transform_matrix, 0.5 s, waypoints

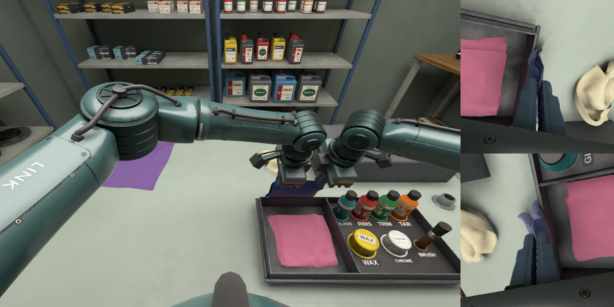R 481 -247 144, 27 0 -96, -96 -1 -27, 2. L 481 -138 142, 28 1 -96, 96 -1 28, 5. Base. Head 0 40. Camera 114 0 547, 77 0 -64, 0 -100 0
right matrix: 0.006 -0.963 0.271 0.481 -1.000 -0.007 -0.001 -0.247 0.002 -0.271 -0.963 0.144; gripper: 0.002
left matrix: 0.008 0.961 0.276 0.481 1.000 -0.011 0.008 -0.138 0.011 0.276 -0.961 0.142; gripper: 0.005
base: 0.000 0.000 0.000
head: 0.000 0.697

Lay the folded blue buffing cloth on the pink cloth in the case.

right matrix: 0.006 -0.963 0.268 0.372 -1.000 -0.006 -0.001 -0.247 0.002 -0.268 -0.963 0.067; gripper: 0.003
left matrix: 0.013 0.963 0.268 0.371 1.000 -0.014 0.001 -0.139 0.005 0.268 -0.963 0.065
head: 0.000 0.698
